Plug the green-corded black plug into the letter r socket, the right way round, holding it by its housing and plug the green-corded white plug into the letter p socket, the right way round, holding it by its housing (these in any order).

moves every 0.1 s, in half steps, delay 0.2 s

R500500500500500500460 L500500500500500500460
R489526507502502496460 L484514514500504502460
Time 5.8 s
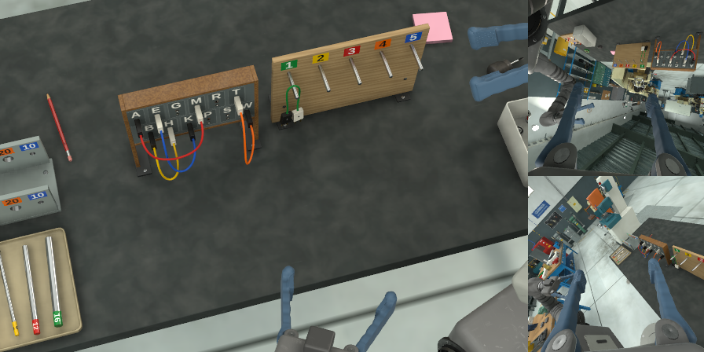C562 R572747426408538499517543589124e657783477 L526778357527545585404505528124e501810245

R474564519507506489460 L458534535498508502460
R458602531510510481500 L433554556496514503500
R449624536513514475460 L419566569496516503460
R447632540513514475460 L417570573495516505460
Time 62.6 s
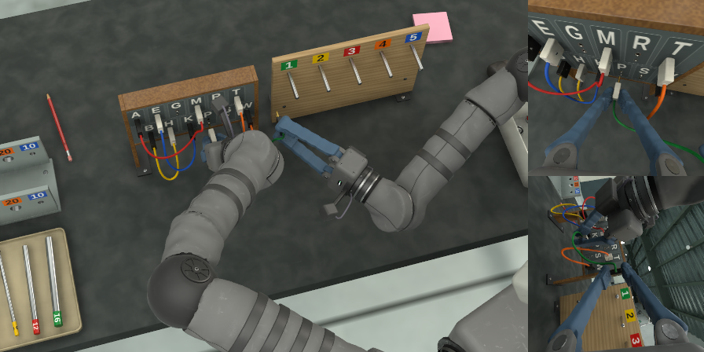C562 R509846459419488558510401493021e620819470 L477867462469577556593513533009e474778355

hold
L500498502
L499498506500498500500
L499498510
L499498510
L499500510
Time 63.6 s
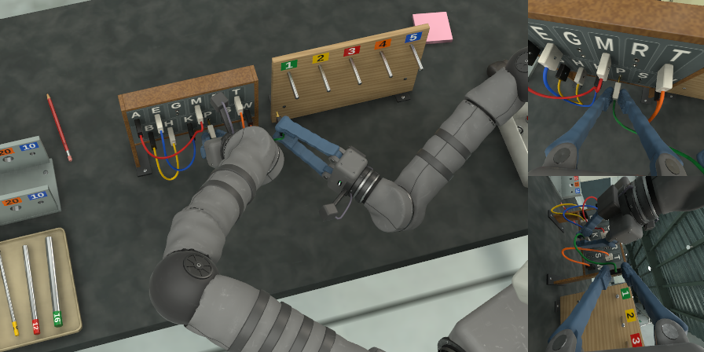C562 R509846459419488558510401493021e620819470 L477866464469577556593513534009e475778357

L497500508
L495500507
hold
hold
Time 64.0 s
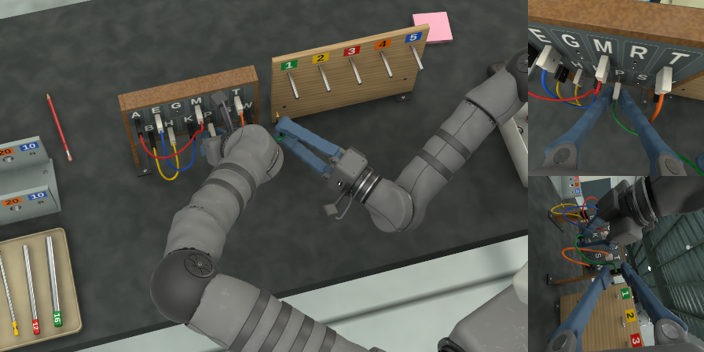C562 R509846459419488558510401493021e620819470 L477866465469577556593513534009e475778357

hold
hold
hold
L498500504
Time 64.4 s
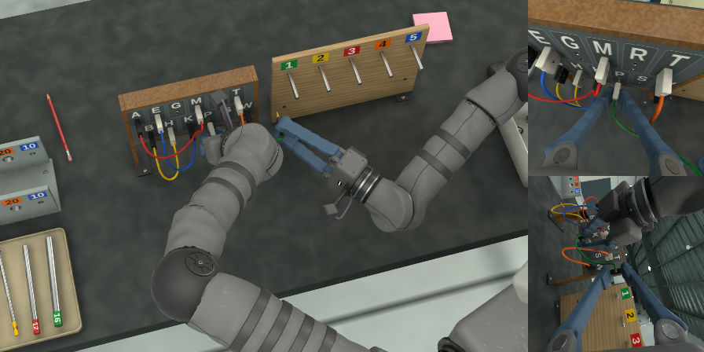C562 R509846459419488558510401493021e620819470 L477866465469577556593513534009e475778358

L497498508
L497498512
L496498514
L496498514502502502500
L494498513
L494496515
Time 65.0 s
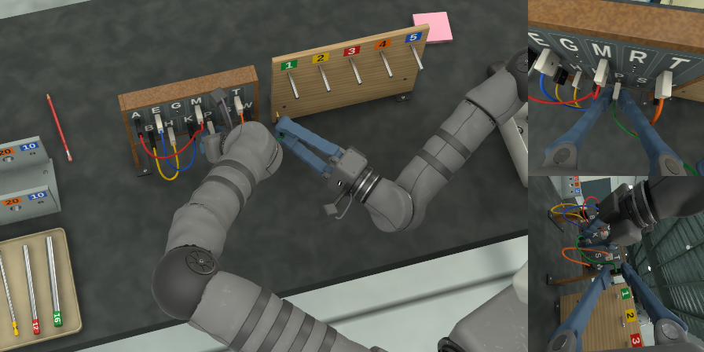C562 R509846459419488558510401493021e620819470 L476866466469577556593513534009e475778359

L494496515
L494496517
L494496519
L494496519
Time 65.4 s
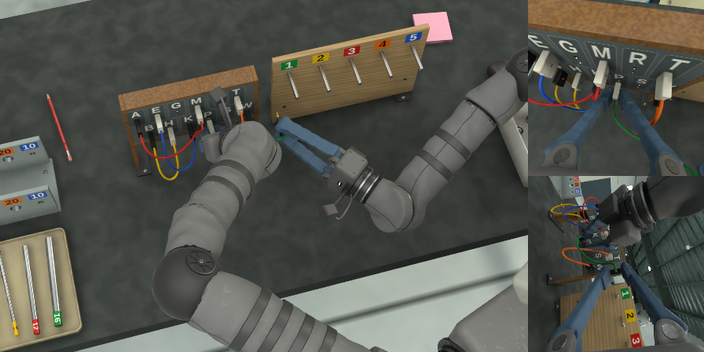C562 R509846459419488558510401493021e620819470 L476866467469577556593513533009e475778359

L496496516
L494494517
L494494519
hold
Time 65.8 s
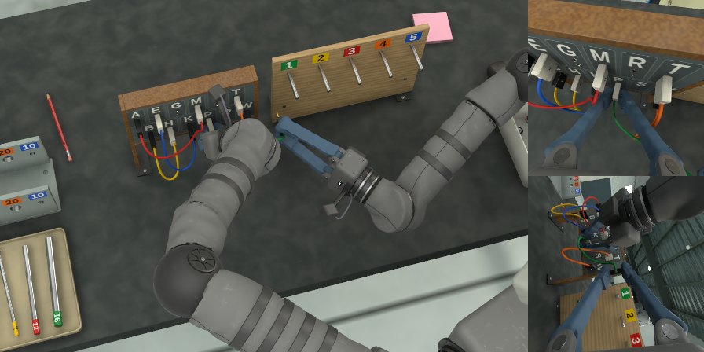C562 R509846459419488558510401493021e620819470 L476866468469577556593513533009e476778360

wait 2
L497498508502500502500
L498502498500498500500
L500502496
hold
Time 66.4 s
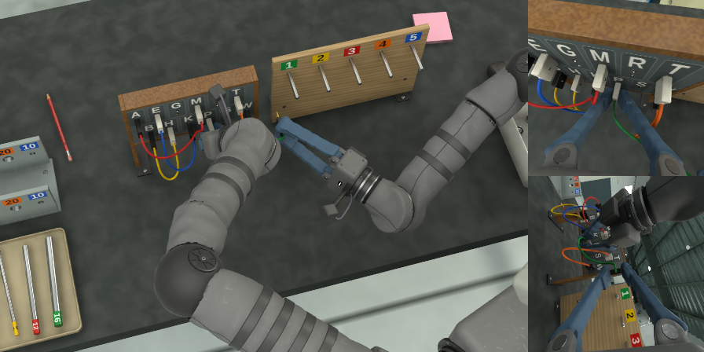C562 R509846459419488558510401493021e620819470 L476866468469577555593513533009e476778360

hold
R500500500
hold
L500502496
L500500500500500500500
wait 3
R500500500 L500500498500500500515
hold
hold
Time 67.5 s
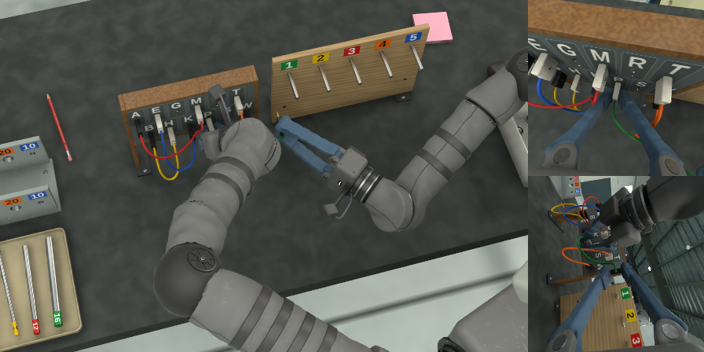C562 R509846459419488558510401493021e620819470 L476866468469577556593513534009e476778359

hold
hold
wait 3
L505488489500500502500
L511476477
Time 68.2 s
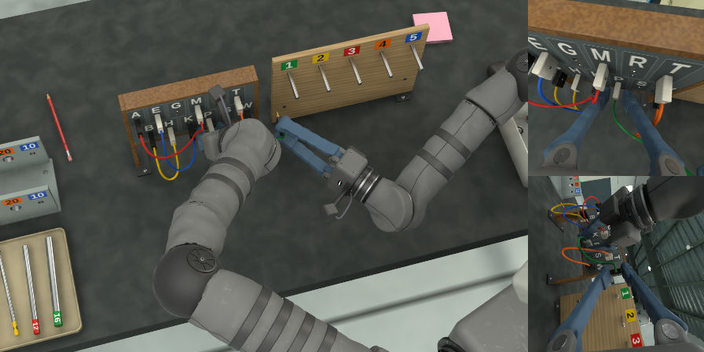C562 R509846459419488558510401493021e620819470 L476866467469577556593513534024e475778359

L514464467
L515458461
L511454457500502500500
R496500500 L506450450
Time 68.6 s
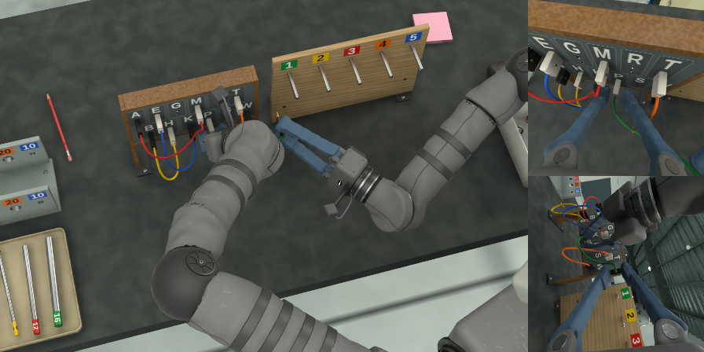C562 R509846459419488558510401493021e620819470 L478863464469577556593514534024e475775356

R476500497 L499448443498504500500
R452502496 L489446440498506500500e477490419
R434502494 L473452440498508500500e472502410
R426504495502500498500 L457462442500510500500e473510408
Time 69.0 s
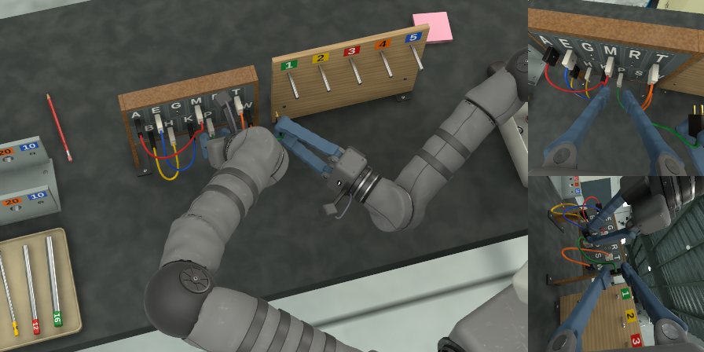C562 R507846459419488558510401493021e618819469 L478855456469577556594514533024e473770346

R426502497 L437474450500512500500
R430502500 L423484457500514500500
R437504503 L412492461500514500500
R443506505 L410496463500514500500
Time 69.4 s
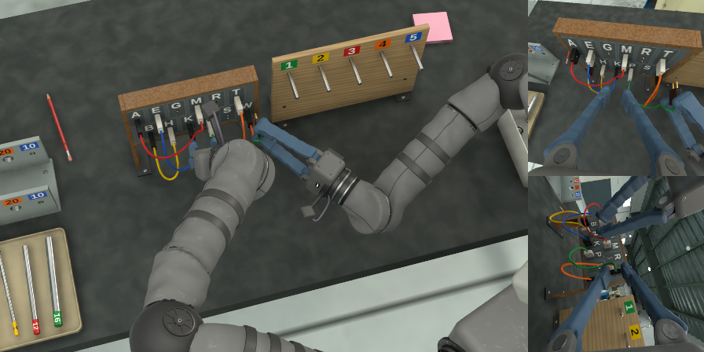C562 R494846459419488558509401492021e609819464 L470849447473577558595514526024e469772332

R451506508 L417498468500514500500
R456506513 L427498473500512500500
R462506516 L442498481500510500500
R468506516 L455498487500508500500
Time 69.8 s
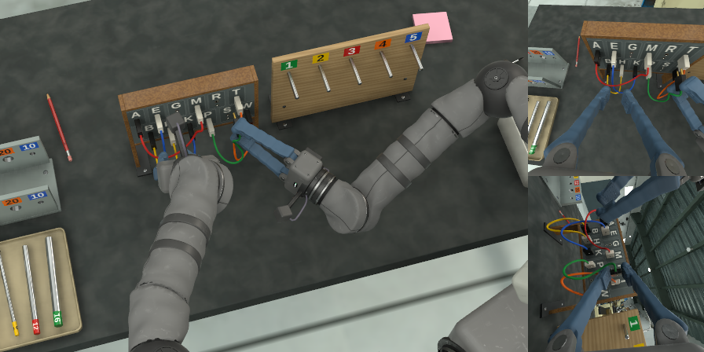C562 R486847460419488558509401492021e603819461 L457848441478577559597514519024e467776322

R476504511 L473500491
hold
hold
L498500500
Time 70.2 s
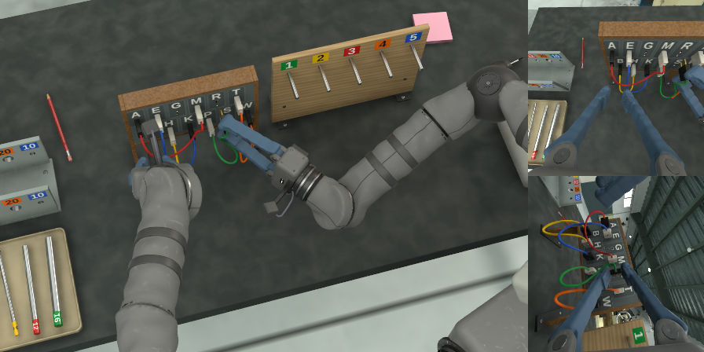C562 R482848462419488558509401492021e601819459 L451848440480577560598514515024e466777319

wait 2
R500500502
R499502506498500500500
R499502512496500502500
R498502514
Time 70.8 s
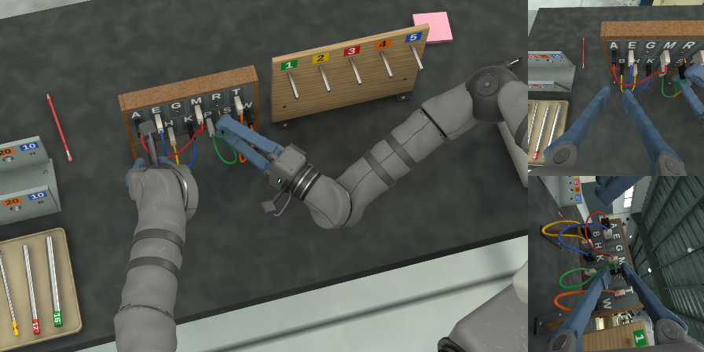C562 R481848462419488558509401492021e601819459 L451848440480577560598514515024e466777319

R496502514496500502500
R497500512
R497500512
R497500510498498500500
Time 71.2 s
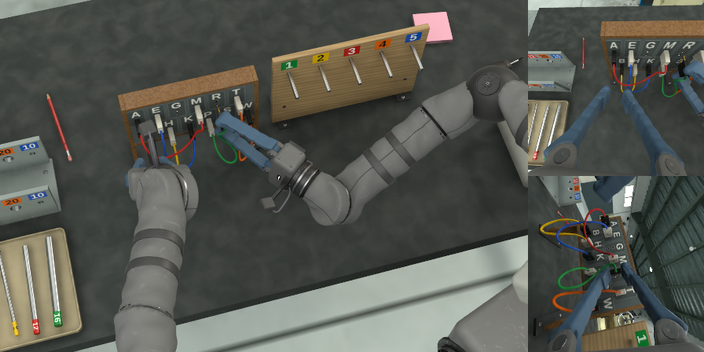C562 R481848464419489558510401494021e601818459 L451848440480577560598514515024e466777319

R497500510
R499500510
R499500510500500500500
R499500510
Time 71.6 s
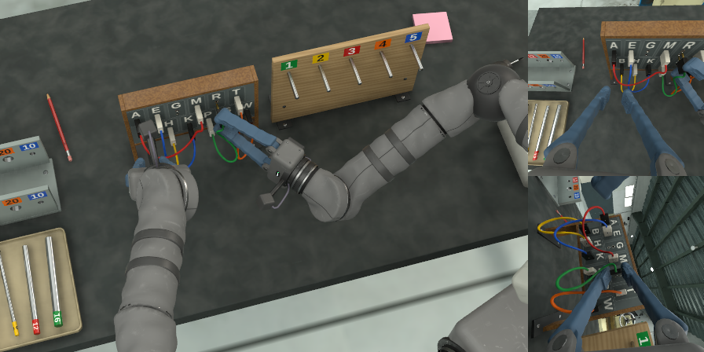C562 R481848465419489557510401495021e601818460 L451848440480577560598514515024e466777319

R497500510
R497500512
R497500512
hold
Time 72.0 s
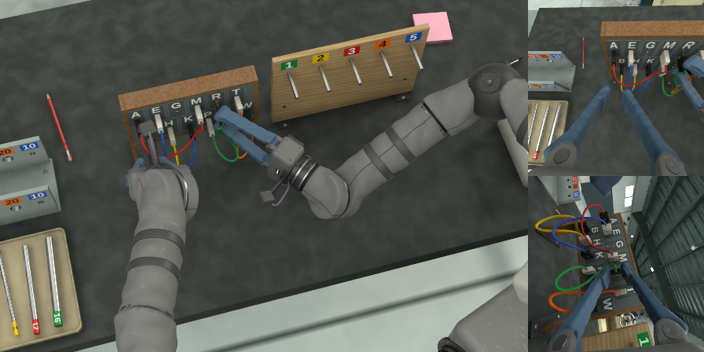C562 R481848467419489557510401495021e601817460 L451848440480577560598514515024e466777319

hold
hold
R499500512
R498500514
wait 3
R499498512500502502500
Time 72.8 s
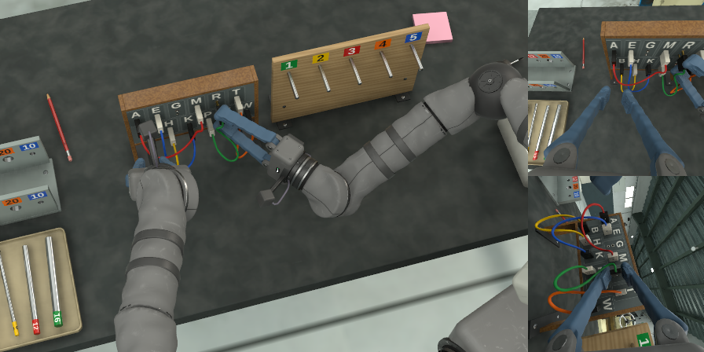C562 R480848467419490557509401495021e601817460 L451848440480577560598514515024e466777319

R501500510
R499500510
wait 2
R499498508
R501496510
R501498510
R503498508
hold
R503500510
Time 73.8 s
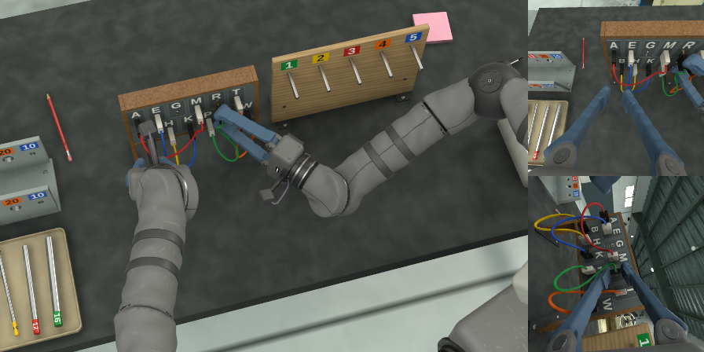C562 R480848467419490557509401495021e602817460 L451848440480577560598514515024e466777319

hold
R503502510
R501502510
hold
R499502510
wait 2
R497500510
hold
R497498508
hold
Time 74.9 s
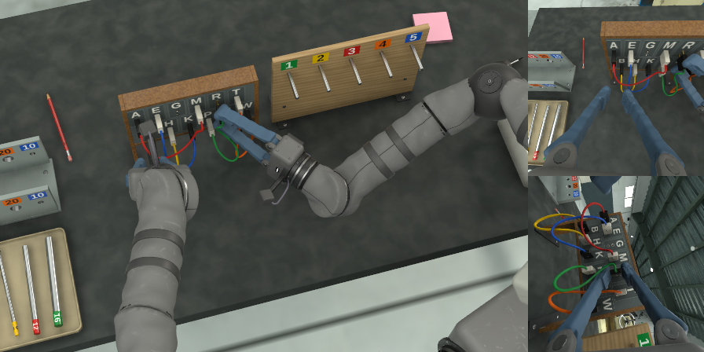C562 R480848467419489558510401495021e601818460 L451848440480577560598514515024e466777319

R499496508
R499494508
hold
R501494508
R503494508
hold
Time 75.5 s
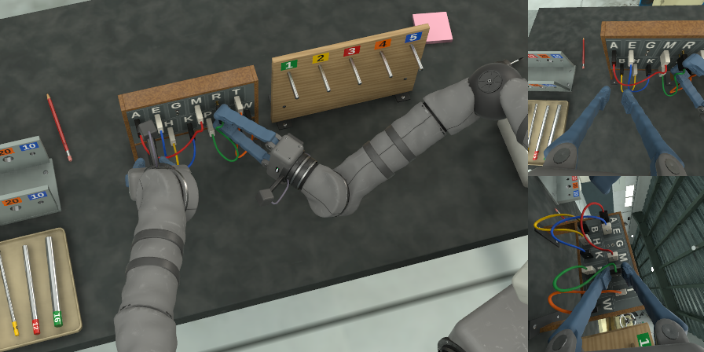C562 R480848467419490558509401496021e601817460 L451848440480577560598514515024e466777319

R505492511
R505494511
R507496511
hold
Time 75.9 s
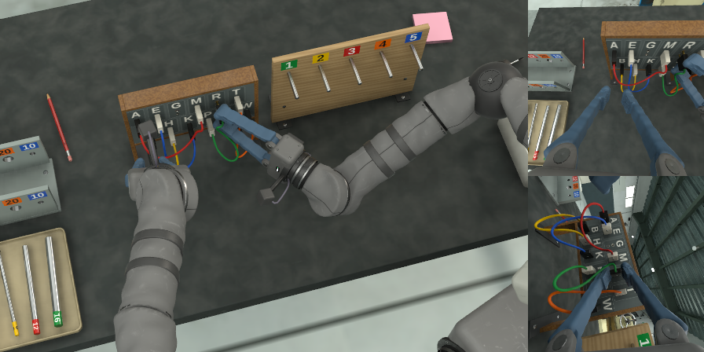C562 R480848467418490557509401496021e602817460 L451848440480577560598514515024e466777319

R507498513
hold
R507500513
R505502513
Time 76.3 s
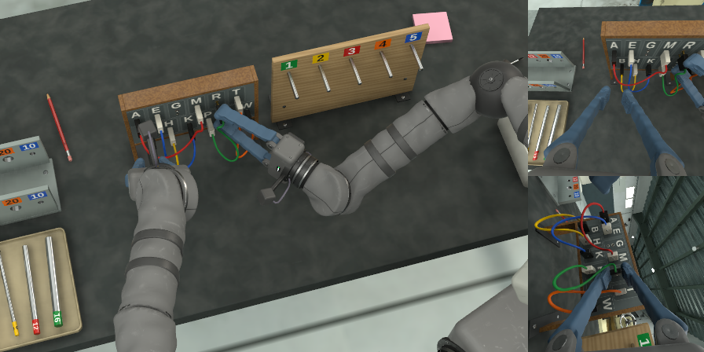C562 R481848467418490557509401496021e602817460 L451848440480577560598514515024e466777319

R503502512
R501504512
R499504512
R499506512
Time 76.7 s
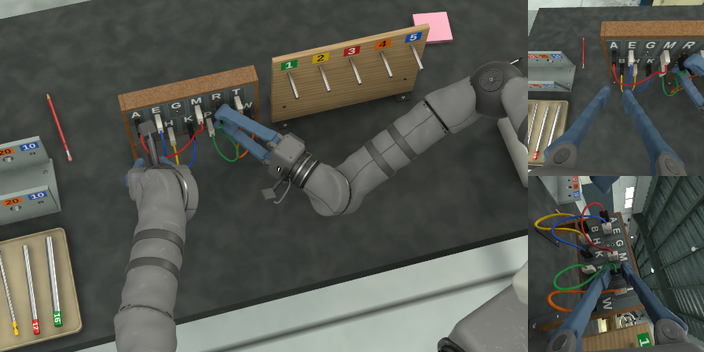C562 R481848467418489557510401495021e602817460 L451848440480577560598514515024e466777319

R497506510
R495506509
R493506509
R491506507
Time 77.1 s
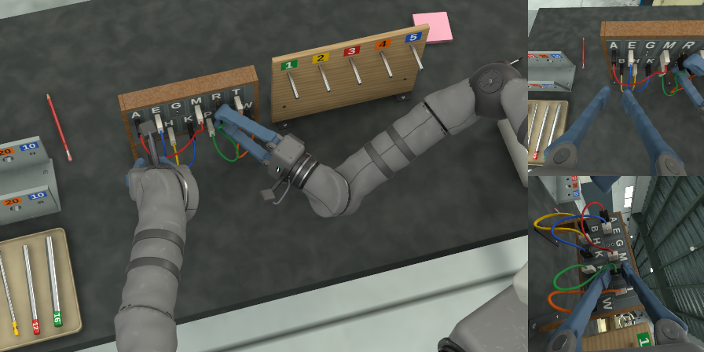C562 R481848467419489557510401494021e602818460 L451848440480577560598514515024e466777319

R489504507
R495506505
R501504506
hold
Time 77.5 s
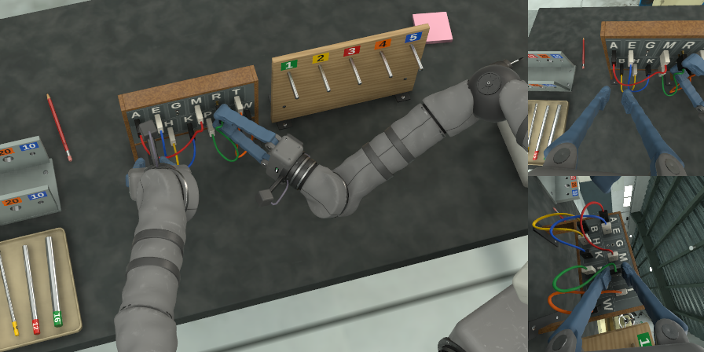C562 R480848467419488558510401494021e601818459 L451848440480577560598514515024e466777319

R501504508
R501502508
R501502508498502502500
R501502510
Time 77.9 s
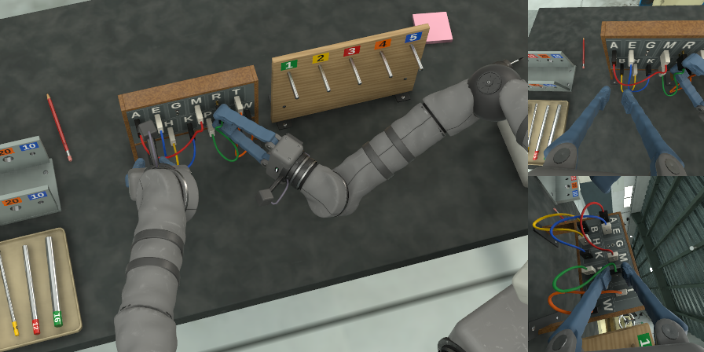C562 R480848467419488557510401495021e601818460 L451848440480577560598514515024e466777319

hold
R501500512
R499500512
hold
R497498510
R497496510
hold
R497494508
R497492508
R499490508
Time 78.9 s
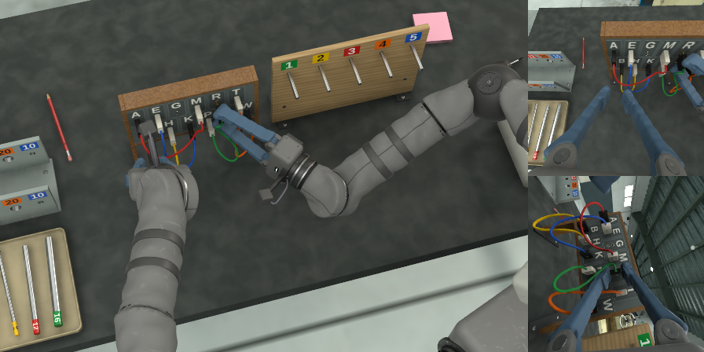C562 R480848467419489558510401495021e601818460 L451848440480577560598514515024e466777319

hold
R499488510
R501488510
R503486510
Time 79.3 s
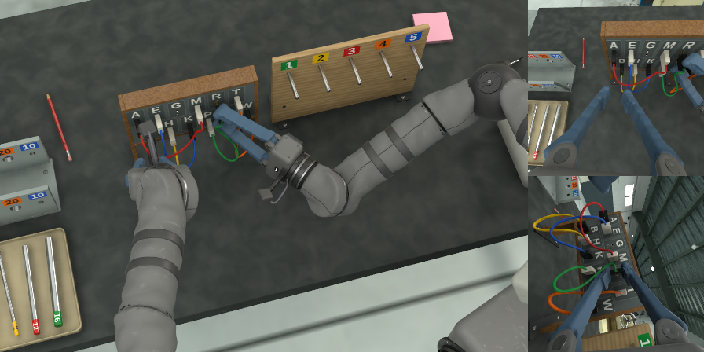C562 R480848467419490558510401496021e601818460 L451848440480577560598514515024e466777319

hold
R505486511
R507486511
R503488510504502502500
